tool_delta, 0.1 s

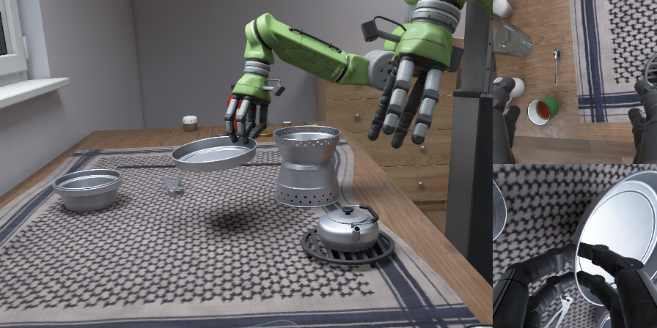R -20 260 1153, -25 93 -26, -63 -36 -69, 0, tips 19 -4 143, 18 8 146, -18 7 146, -18 -5 144. L 196 153 673, -37 90 -22, 11 27 96, 126, tips 18 74 147, 18 -74 147, -18 -74 147, -18 74 147. Camera 438, -1 27 96, 100 4 0

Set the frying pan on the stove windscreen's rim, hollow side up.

R483474463500503494500t499517490i500465476m500466476r500531479 L500500500
